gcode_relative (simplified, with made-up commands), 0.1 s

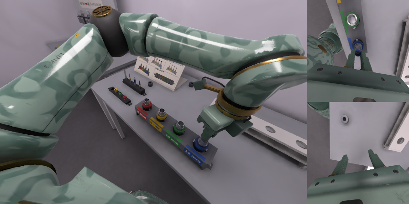R 312 -400 1053, 0 -1 -100, 99 11 0, 62. L 363 -66 1025, 0 0 -100, 71 -71 0, 17. Base. Head 23 46. Camera 166 31 1311, 64 27 -72, 39 -92 0

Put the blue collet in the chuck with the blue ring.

T2 G91 G1 X0.2 Y-0.1 Z-6.0 A0.0 B0.0 C0.0 S0.0
